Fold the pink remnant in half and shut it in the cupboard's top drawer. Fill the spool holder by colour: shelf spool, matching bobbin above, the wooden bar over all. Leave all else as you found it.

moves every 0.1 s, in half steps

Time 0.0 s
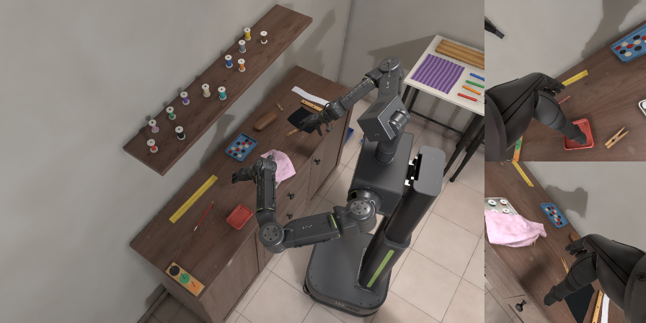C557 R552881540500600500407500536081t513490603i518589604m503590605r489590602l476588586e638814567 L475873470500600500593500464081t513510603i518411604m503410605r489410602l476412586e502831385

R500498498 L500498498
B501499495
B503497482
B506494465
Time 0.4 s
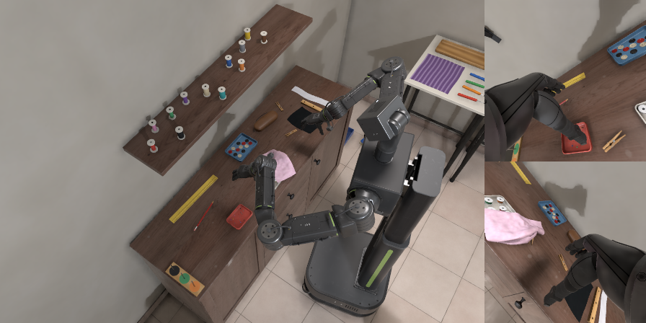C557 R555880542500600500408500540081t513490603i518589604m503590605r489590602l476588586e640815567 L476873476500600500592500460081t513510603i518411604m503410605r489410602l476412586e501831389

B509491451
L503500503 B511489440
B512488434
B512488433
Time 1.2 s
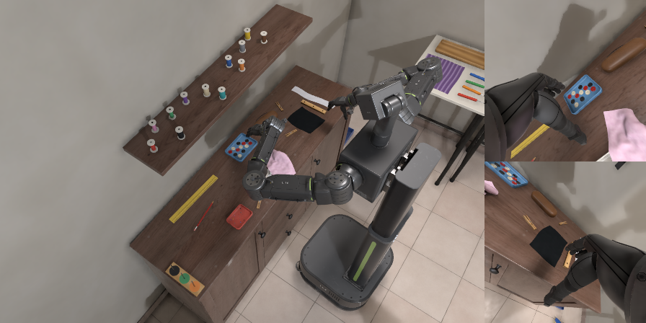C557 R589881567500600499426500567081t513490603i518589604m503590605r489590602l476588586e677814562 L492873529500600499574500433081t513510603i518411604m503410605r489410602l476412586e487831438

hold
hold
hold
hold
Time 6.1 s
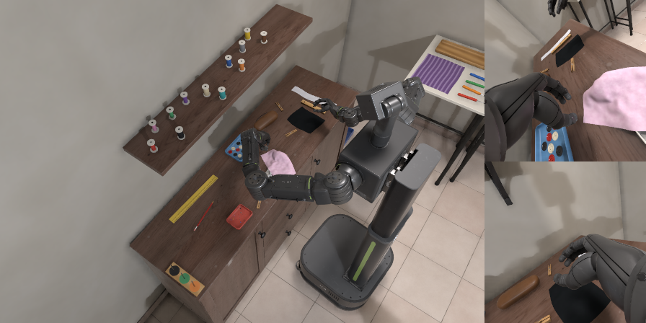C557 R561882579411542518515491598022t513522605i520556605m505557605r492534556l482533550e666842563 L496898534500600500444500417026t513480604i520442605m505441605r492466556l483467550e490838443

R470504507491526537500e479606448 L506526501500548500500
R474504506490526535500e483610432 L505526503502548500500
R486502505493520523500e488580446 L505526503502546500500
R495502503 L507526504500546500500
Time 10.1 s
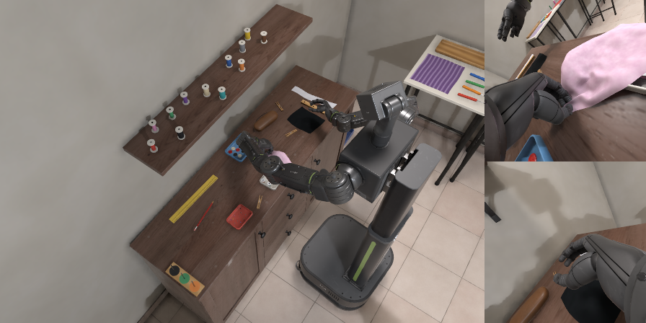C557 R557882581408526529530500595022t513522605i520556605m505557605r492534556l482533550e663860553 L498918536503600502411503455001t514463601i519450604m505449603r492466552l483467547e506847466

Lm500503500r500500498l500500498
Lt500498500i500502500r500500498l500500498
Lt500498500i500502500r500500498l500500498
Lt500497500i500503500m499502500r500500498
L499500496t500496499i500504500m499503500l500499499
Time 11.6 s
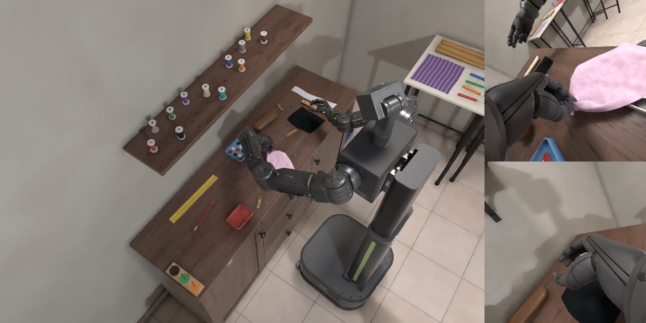C557 R557882581408526529530500596022t513522605i520556605m505557605r492534556l482533550e663860553 L501906534500600501413501451000t514462602i520452604m505454603r492464547l482465543e497843455

L529404480498478500500
L531404481498470500500m500503499
L536404480500464500500
L538404480500458498500e469448448
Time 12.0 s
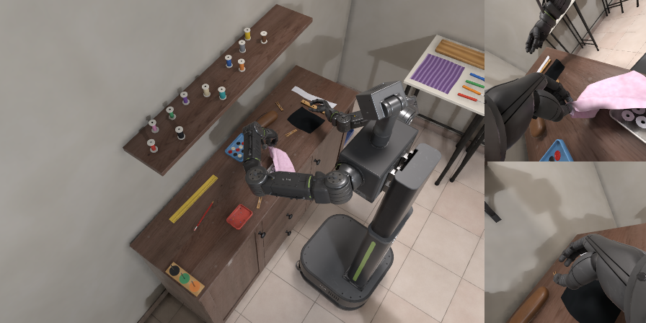C557 R557882581408526529530500596022t513522605i520556605m505557605r492534556l482533550e663860553 L505890531499600500422499437000t514462602i520452604m505454604r491464547l482465543e490835445

L540408481500456498500t501493497i499506498
L538412480500454498500
R500498498 L535418482500454498500
L530426485500454498500
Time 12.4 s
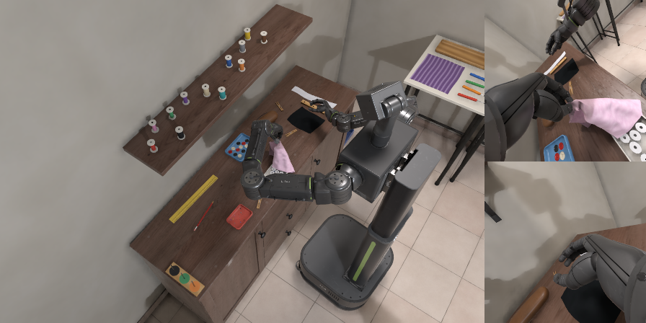C557 R557882581408526529530500596022t513522605i520556605m505557605r492534556l482533550e663860553 L512875528499600500441500419000t514462602i520452604m505454604r491464547l482465543e485826437

L527434488500456498500
L523444489500456498500
L521450490500454498500e496464491
L518454492500454498500e497464495
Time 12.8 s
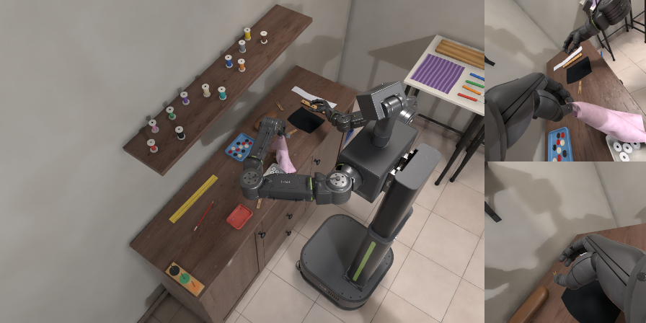C557 R557882581408526529530500595022t513522605i520556605m505557605r492534556l482533550e663860553 L516865526499600500464500407000t514462602i520452604m505455604r491464547l482465543e484819433

L518458494500454498500
L516462493500454498500
L514466493500454500500
L512466495500454500500
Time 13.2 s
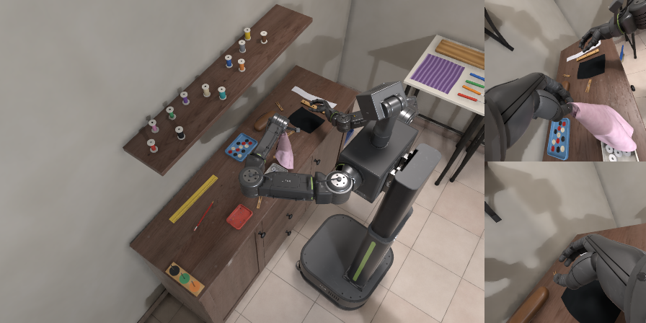C557 R557882581408526529530500595022t513522605i520556605m505557605r492534556l482533550e663860553 L518858525500600501491501400000t514462602i520452604m505455603r491464547l482465543e484815433

L512468495500454500500
L511468496500454500500
L514468495500454500500e505468524
L514468495500454500500e508454529
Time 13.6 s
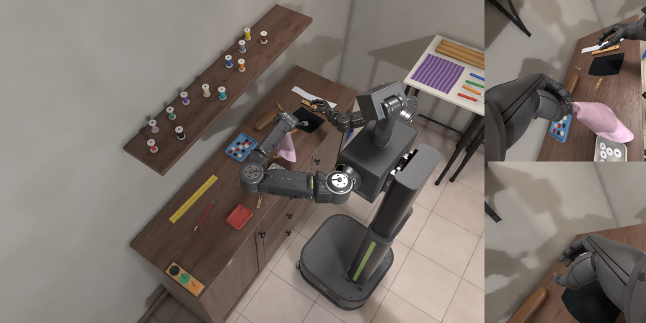C557 R557882581408526529530500595022t513522605i520556605m505557605r492534556l482533550e663860553 L520853525500600501518500402000t514462602i520453604m505455603r491464547l482465543e484811437

L514468495500456500500e510444529
L512468495500456500500e513440532
L512470495498454500500e516436535
L512470495498454500500e522430536
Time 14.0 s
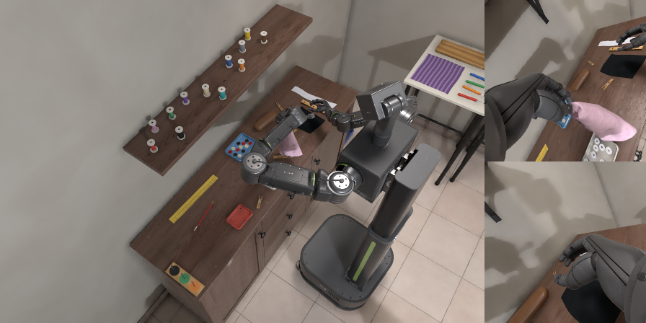C557 R557882581408526529530500595022t513522605i520556605m505557605r492534556l482533550e663860553 L522848524500600500543500410000t514462602i520453604m505455603r491464547l482465543e486801441

L512468495500454500500e527428535
L511468496500456500500e529430534
L509474496500464500500e527440527
L505484495500478502500
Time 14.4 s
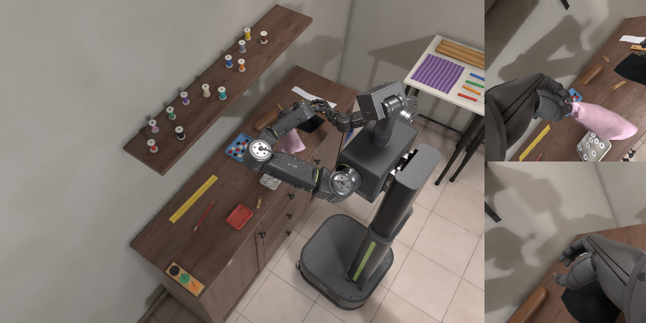C557 R557882581408526529530500595022t513522605i520556605m505557605r492534556l482533550e663860553 L524843524501600500565500424000t514462602i520453604m505455603r491464547l482465543e491790447

hold
hold
hold
hold
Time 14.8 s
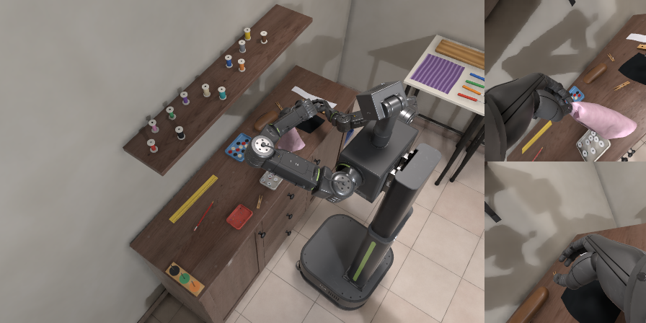C557 R557882581408526529530500595022t513522605i520556605m505557605r492534556l482533550e663860553 L524842524500600500568500427000t514462602i520453604m505455603r491464547l482465543e492787448

L500498498
L500498500
B498500500
L497500503 B497500501
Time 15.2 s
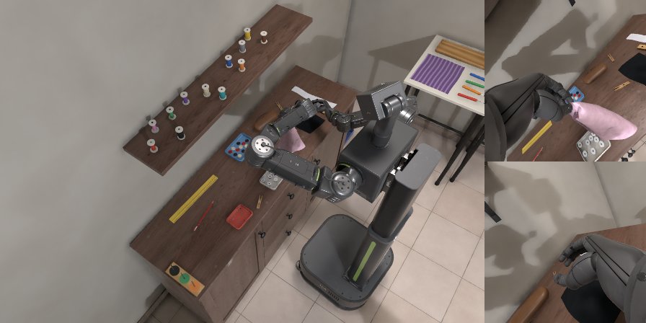C557 R557882581408526529530500595022t513522605i520556605m505557605r492534556l482533550e663860553 L524842524500600500568500427000t514462602i520453604m505455603r491464547l482465543e492787448

L497498503 B496500501
L494498507 B495500501
L491500510 B494500501
L489500512 B493500502
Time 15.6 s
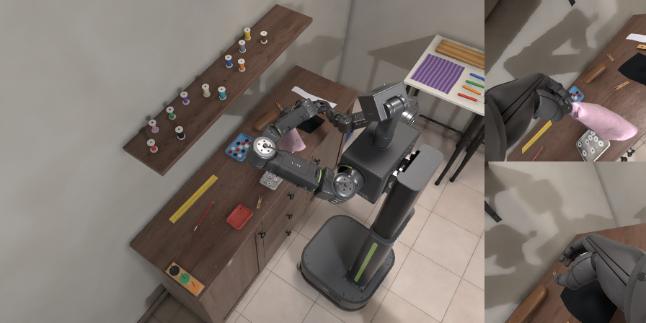C557 R558882579408526528529500596022t513522605i520556605m505557605r492534556l482533550e664860552 L524842524500600500568500427000t514462602i520453604m505455603r491464547l482465543e494788447

L489498514 B491500502
L486498515 B490500503
L486498517500502500500 B489500503
L483498519 B489500503
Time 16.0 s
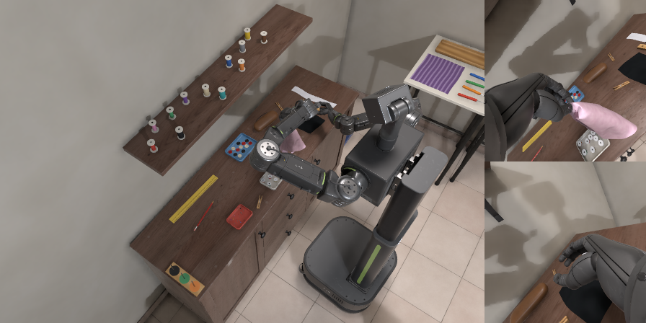C557 R560882576408526528529500596022t513522605i520556605m505557605r492534556l482533550e667860549 L524842523500600500568500427000t514462602i520453604m505455603r491464547l482465543e497788444

L482498523 B488500503
L480498524502502500500 B487500503
L480500524 B486500503
L479498526502502500500 B485501503
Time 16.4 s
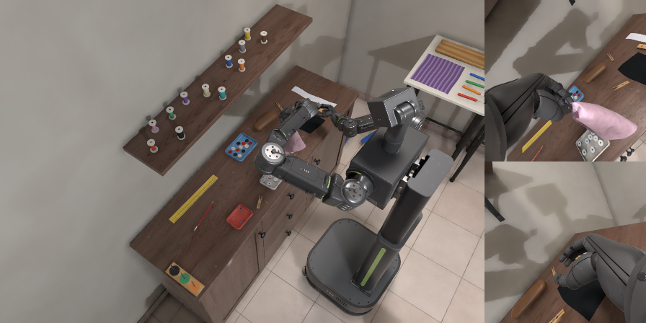C557 R563882572407526527528500596022t513522605i520556605m505557605r492534556l482533550e670860546 L524842523500600500568500427000t514462602i520453604m505455603r491464547l482465543e501790441

L477498527 B485501504
L477498527e505502514 B484500504
L475500529500502500500e507502516 B484500504
L476500531 B483500504
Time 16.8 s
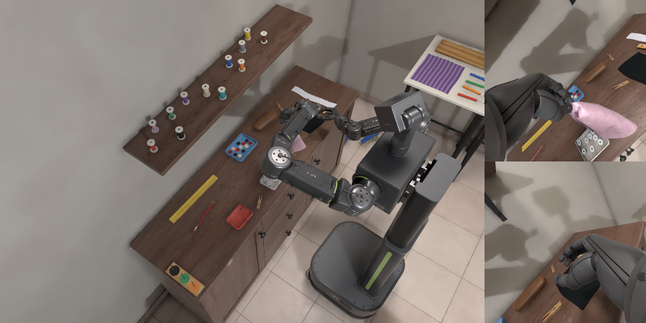C557 R567882567407526526527500596022t513522605i520556605m505557605r492534556l482533550e674860542 L525842523500600500568500427000t514462602i520453604m505455603r491464547l482465543e507790437

L476498533502502500500 B483500504
L474498531502502500500 B483500504
L474498531502502500500 B483500504
L472500532502502500500 B483500504
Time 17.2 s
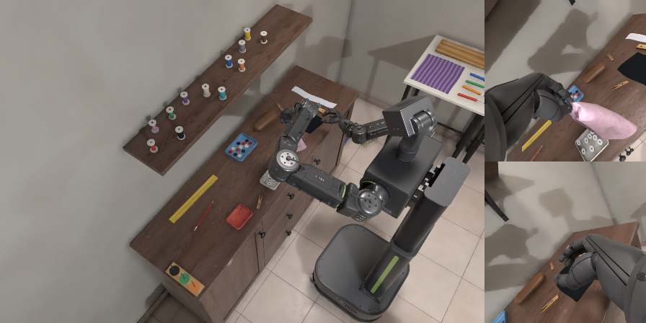C557 R571882561407526525526500597022t513522605i520556605m505557605r492534556l482533550e678860538 L525842523500600500568500427000t514462602i520453604m505455603r491464547l482465543e514792434

L474498533 B483500504
L476498533502502500500 B483500504
L476498531500502500500 B483500504
L477498529 B483500504
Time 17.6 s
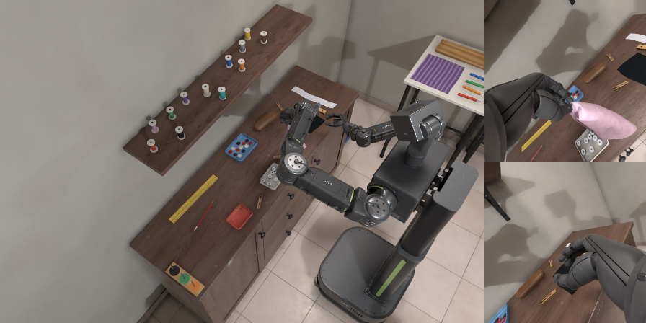C557 R575882556406526523524500597022t513522605i520556605m505557605r492534556l482533550e682860534 L525842523500600500568500427000t514462602i520453604m505455603r491464547l482465543e521794432

L475498529502502500500 B484500504
L477498529e511504523 B484500504
L477500529502502500500 B485500504
L477500527 B486501504
